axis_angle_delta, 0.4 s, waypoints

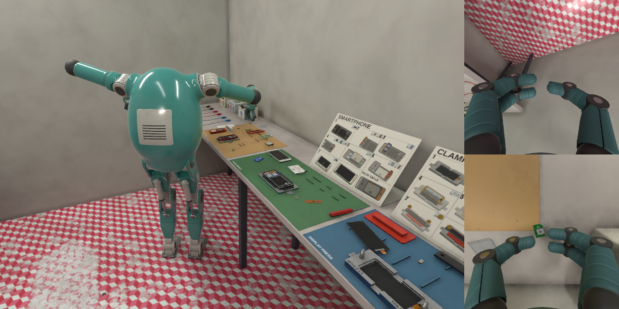R 522 -448 16, -1 0 -100, 85 53 -1, 17, tips 0 -18 130, 12 17 131, -12 17 130. L 387 383 116, 37 -9 -92, -5 99 -12, 14, tips 0 16 129, 12 -15 131, -12 -15 131. Base. Camera -1415 -515 626, 90 10 -42, 10 -99 -2

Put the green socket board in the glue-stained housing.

right position: -0.1 0.0 -1.6; rotation: -0.10 0.03 -0.99 0.3; gripper: 1.8; thumb: 0.0 0.1 0.0; index: 0.0 0.0 0.0; middle: 0.0 0.0 0.0
left position: 0.0 0.0 0.0; gripper: 1.4; thumb: 0.0 0.0 0.0; index: 0.0 0.1 0.0; middle: 0.0 0.1 0.0
base: -0.1 0.0 0.0
